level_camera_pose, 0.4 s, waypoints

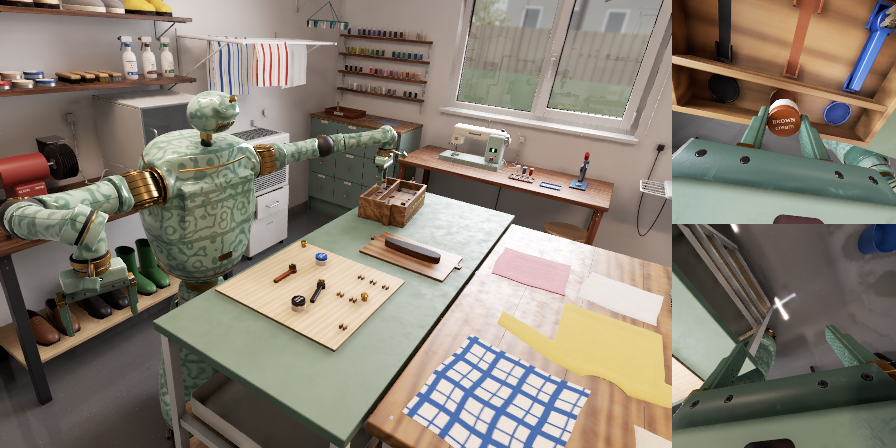R -444 582 720, 1 100 0, -77 0 -64, 110. L 250 629 1845, 0 100 -1, -44 -1 -90, 41. Base. Camera 757, 3 42 91, 100 -7 0
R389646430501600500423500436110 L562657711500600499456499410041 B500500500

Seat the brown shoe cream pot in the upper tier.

L563659711500600499456500410032
